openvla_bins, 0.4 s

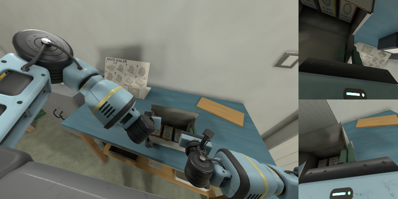R 210 142 489, 30 -33 90, 95 23 -23, 2. L 13 95 527, 19 0 98, -98 -10 19, 20. Base. Camera 563, 0 -75 -66

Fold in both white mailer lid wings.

128 128 128 128 128 128 1 122 123 105 127 132 136 47 128 128 128
